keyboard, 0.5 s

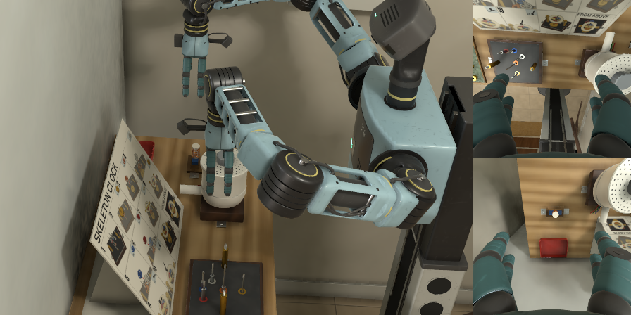R -50 944 1615, 0 100 0, -1 0 -100, 112, tips 19 -66 131, 19 66 131, -19 66 131, -19 -66 131. L 20 961 1254, 0 100 0, -4 0 100, 112, tips 19 66 131, 19 -66 131, -19 -66 131, -19 66 131. Base. Camera 1214, 4 59 80, 100 -6 0

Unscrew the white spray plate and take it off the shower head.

R> a1 f31 L> f31
